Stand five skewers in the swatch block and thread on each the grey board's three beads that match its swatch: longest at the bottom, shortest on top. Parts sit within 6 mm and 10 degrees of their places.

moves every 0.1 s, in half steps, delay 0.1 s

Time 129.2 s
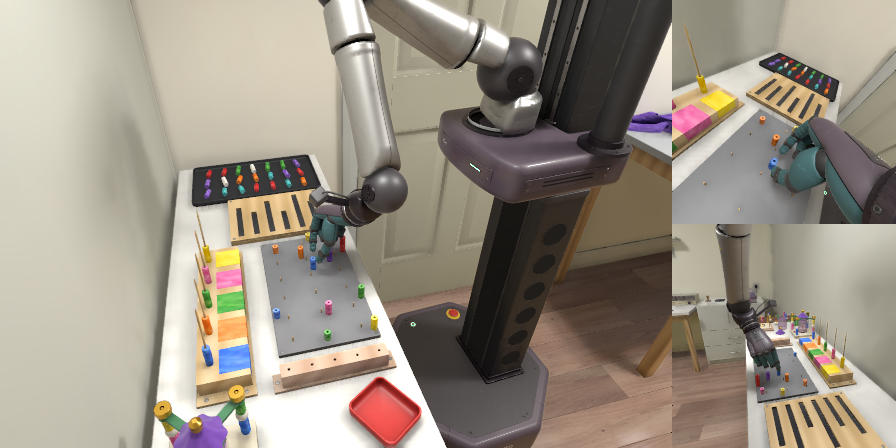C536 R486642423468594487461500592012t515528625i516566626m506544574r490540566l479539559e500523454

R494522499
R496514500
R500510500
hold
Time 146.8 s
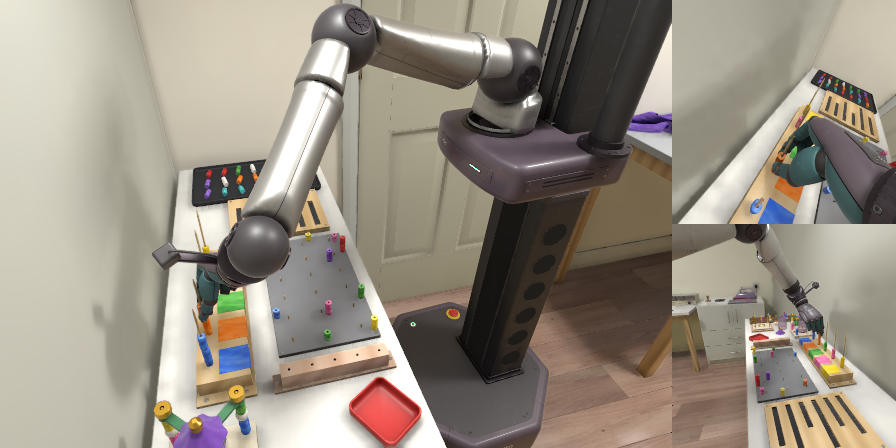C536 R442631374468594487461500592001t516536625i516558626m507545564r490542557l478542552e501540427

Rt500502499i500498499
Rt500499500i500501500
Rt500497500i499503500
Rt500495500i499505500
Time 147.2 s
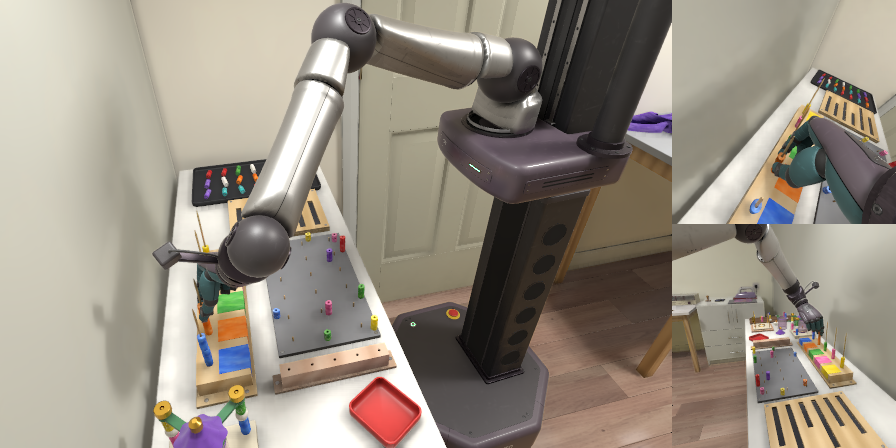C536 R442631374468594487461500592003t516534625i516559626m507545564r490542557l478542552e501540427

Rt499493499i499508499m500500502r500498503l500499502
Rt499495500i499505500m500497505r501497504l501497503
Rt500498500i500502500m500499504r500499507l500499503
R504498502r500500505l500500502
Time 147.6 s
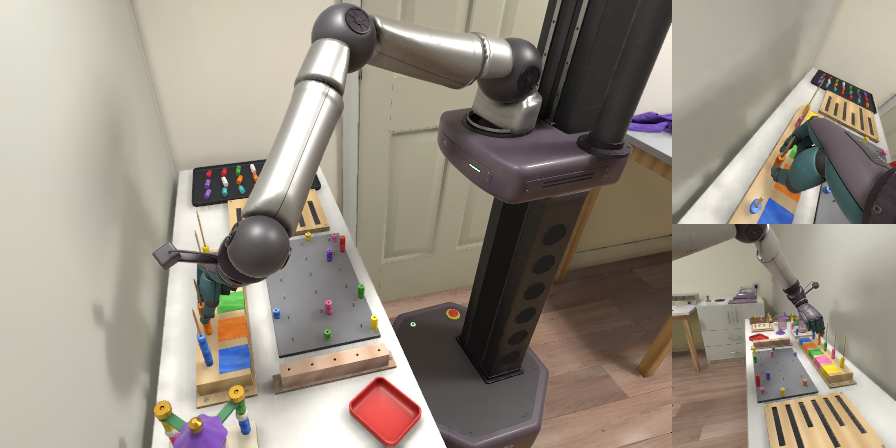C536 R442631374468594487461500592012t515528625i515566625m507544567r490540560l478540554e501540427

R511496506t500501500m500500502l500500502
R519494510r500500502
R538492518m499500502l500500502
R557494526m499500502e498476526
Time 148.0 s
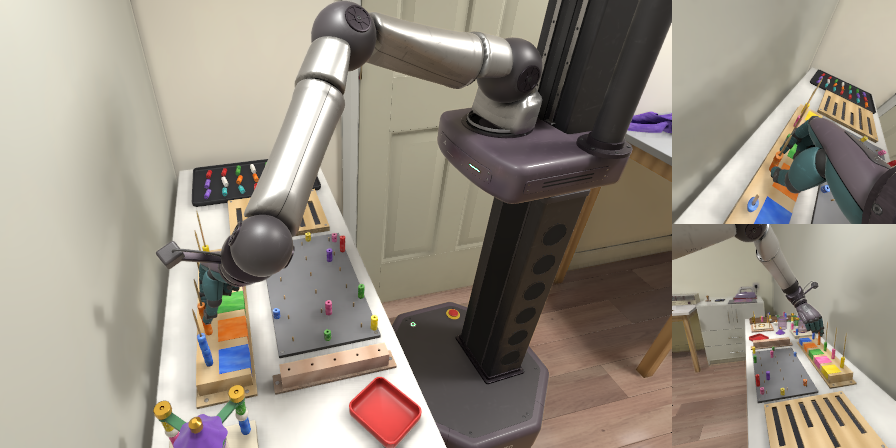C536 R444631374468594487461500592012t515528625i515566626m507543570r490540565l478540557e501539428

R579498535498498499500m500500502l500500502e499466531
R596504542m500500502l501500501e501464532
R609508546500496500500m500500502
R616512550501494498500m500500502l501499501
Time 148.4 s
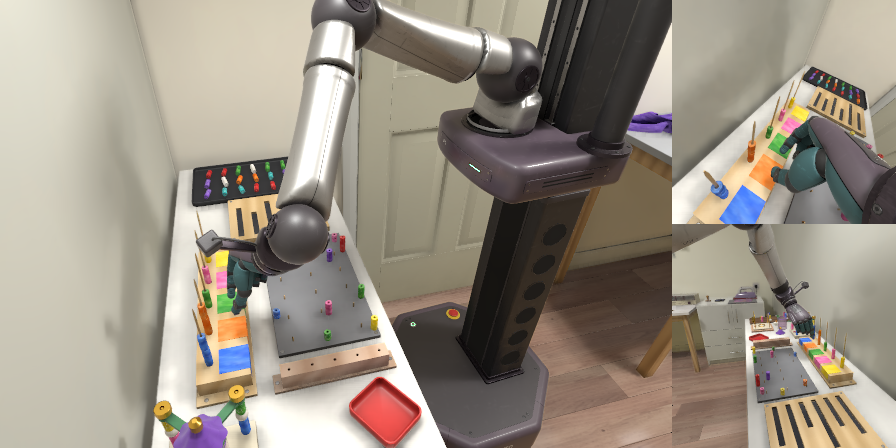C536 R456631380468594486461500592012t515528625i515566626m506543572r490540566l478540559e501532433

R618514551501494498500m500501502
R620514552501496498500
R620516550500496500500
R620516550500494500500
